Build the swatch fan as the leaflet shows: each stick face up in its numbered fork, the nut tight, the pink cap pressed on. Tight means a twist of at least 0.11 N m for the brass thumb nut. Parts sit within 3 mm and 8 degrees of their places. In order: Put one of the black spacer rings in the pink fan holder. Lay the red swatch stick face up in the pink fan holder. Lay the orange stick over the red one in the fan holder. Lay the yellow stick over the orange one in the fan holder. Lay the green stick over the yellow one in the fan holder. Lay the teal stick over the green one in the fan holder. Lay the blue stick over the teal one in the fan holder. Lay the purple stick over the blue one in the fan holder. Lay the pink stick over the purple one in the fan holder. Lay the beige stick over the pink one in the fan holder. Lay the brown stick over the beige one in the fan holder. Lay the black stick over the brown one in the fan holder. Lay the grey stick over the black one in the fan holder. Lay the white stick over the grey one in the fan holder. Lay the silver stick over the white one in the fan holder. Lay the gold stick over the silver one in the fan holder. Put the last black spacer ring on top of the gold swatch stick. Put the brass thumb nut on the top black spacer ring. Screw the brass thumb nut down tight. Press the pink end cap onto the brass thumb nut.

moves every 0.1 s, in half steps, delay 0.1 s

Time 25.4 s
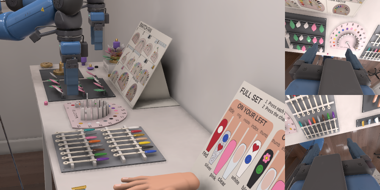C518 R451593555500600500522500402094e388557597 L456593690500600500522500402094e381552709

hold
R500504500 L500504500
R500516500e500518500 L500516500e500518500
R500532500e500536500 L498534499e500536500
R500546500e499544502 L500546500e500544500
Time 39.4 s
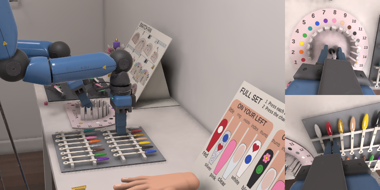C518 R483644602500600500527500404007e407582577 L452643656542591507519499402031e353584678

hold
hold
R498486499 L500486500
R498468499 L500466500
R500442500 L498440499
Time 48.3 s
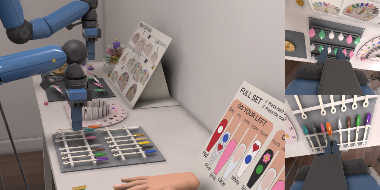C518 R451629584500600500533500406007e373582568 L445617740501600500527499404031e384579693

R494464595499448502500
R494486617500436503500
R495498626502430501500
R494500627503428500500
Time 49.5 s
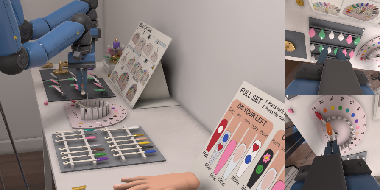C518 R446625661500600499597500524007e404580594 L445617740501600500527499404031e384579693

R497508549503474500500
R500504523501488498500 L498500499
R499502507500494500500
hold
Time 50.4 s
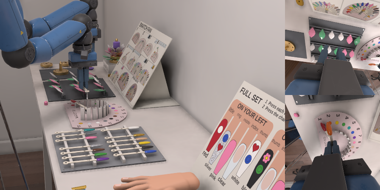C518 R446627668500600500593500537007e406578599 L445617740501600500527499404031e384580693

R500528497
R500534500
R500536500
R500536500
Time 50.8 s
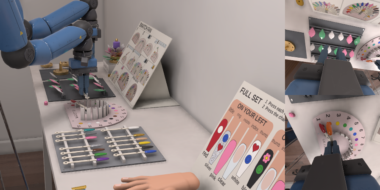C518 R446635667500600500593500537007e406579599 L445617740501600500527499404031e384580693

R500534500
R500530500
R500522500
R500514500
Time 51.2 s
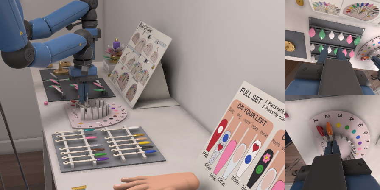C518 R446641667500600500593500537007e406579599 L445617740501600500527499404031e384580693

R500506500501500498513
hold
hold
hold
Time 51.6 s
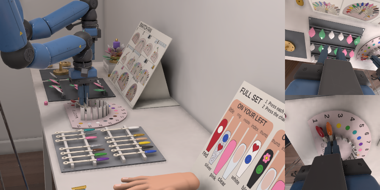C518 R446642667501600500593499537018e406579598 L445617740501600500527499404031e384580693

hold
hold
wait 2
R500486500
R500468500
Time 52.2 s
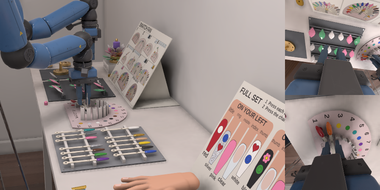C518 R446642667501600500593499537020e406579598 L445617740501600500527499404031e384580693

R498446499
R501430496499502502500
R508436483499510502500
R517456465500520500500
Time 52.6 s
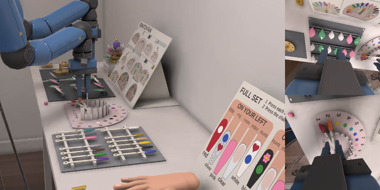C518 R446629667500600500594500535020e406579598 L445617740501600500527499404031e384580693

R532478434500536500500
R545492408500550500500
R553500391500558500500
R555502385500562500500
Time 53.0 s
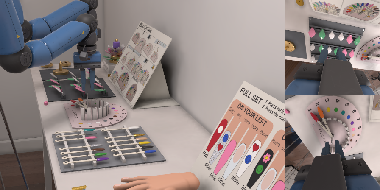C518 R454625651500600501600500506020e404582588 L445617740501600499527499404031e384580693

R555500385499562502500
R555500385497562500500
R555500385498562499500
R555502385498562499500
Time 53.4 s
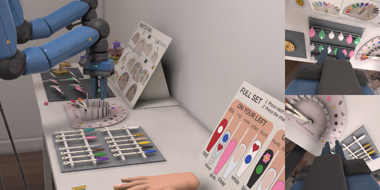C518 R466625626500600500591500460020e402583579 L445617740501600500527499404031e384580693

R556502384498562499500
R558504385497562500500
R558514385497562500500
R554526390498560499500
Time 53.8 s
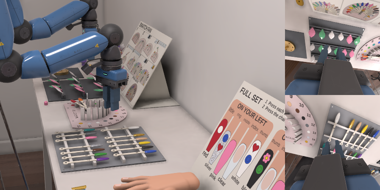C518 R478626600500600500563500422020e405583576 L445617740501600500527499404031e384580693

R547540405498552499500
R539546421498542499500
R525540449498528499500
R514528473498516499500
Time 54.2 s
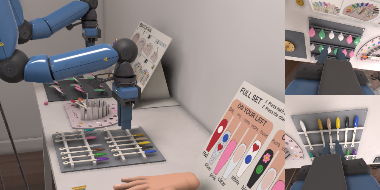C518 R488635581500600500531500405020e409582573 L445617740501600500527499404031e384580693

R509514489
R504506498
hold
hold
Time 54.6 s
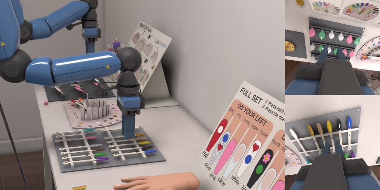C518 R489638579500600500527500404020e410582573 L445617740501600500527499404031e384580693

hold
R498512499
R497526500
R497530500
